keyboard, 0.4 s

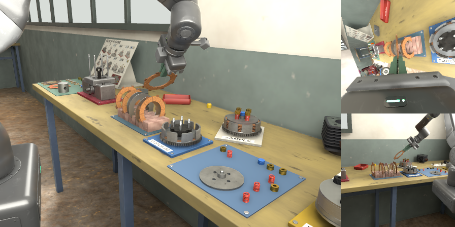R -21 144 873, -26 67 70, 31 74 -60, 2. Base. Camera 360, 0 31 95, 100 -2 0

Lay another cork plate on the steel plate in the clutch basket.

> d43 f20 s61 i14 e4 j7 x2
